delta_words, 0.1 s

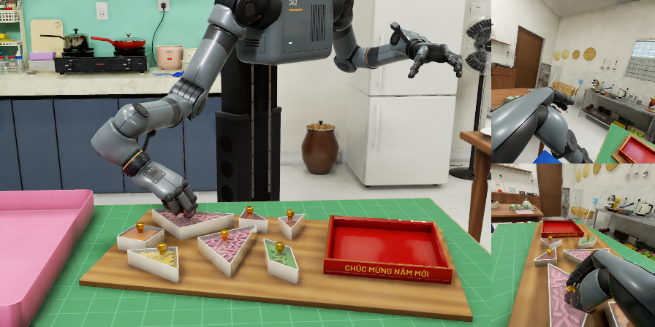R -136 448 1180, 34 87 36, 72 0 -69, 7, tips 16 34 123, 24 58 125, 6 57 124, -13 40 60. L 520 187 1569, -27 55 -79, -84 27 47, 96, tips 17 13 122, 29 -106 123, 6 -107 125, -18 -107 121. Base. Camera 512, 0 28 96, 100 1 0

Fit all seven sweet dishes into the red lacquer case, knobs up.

R up 23 close 7t505528488i499483493m500488494r500501497 L right 0 B500500500
